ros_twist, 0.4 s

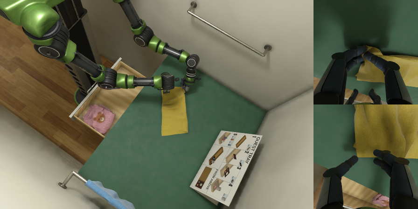R 528 91 856, 9 3 -100, 63 -78 3, 36, tips 0 -27 145, 12 26 147, -12 26 147. L 631 182 820, -8 -8 -99, 63 -78 2, 0, tips 0 4 141, 12 -7 145, -12 -7 144. Base. Camera 685 -501 2170, -10 33 -94, 85 51 9

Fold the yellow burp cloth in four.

right_twist: {linear: {x: 0.017, y: 0.049, z: -0.023}, angular: {x: 0.00, y: -0.08, z: -0.01}}
right_gripper: {position: 0.036}
right_thumb: {thumb_x: 0.000, thumb_y: 0.000, thumb_z: 0.000}
right_index: {index_x: 0.000, index_y: 0.000, index_z: 0.000}
right_middle: {middle_x: 0.000, middle_y: 0.000, middle_z: 0.000}
left_twist: {linear: {x: 0.001, y: 0.000, z: 0.000}, angular: {x: -0.08, y: 0.10, z: 0.00}}
left_gripper: {position: 0.000}
left_thumb: {thumb_x: 0.000, thumb_y: 0.000, thumb_z: 0.000}
left_index: {index_x: 0.000, index_y: 0.000, index_z: 0.000}
left_middle: {middle_x: 0.000, middle_y: 0.000, middle_z: 0.000}
cmd_vel: {linear: {x: 0.000, y: 0.000}, angular: {z: 0.000}}
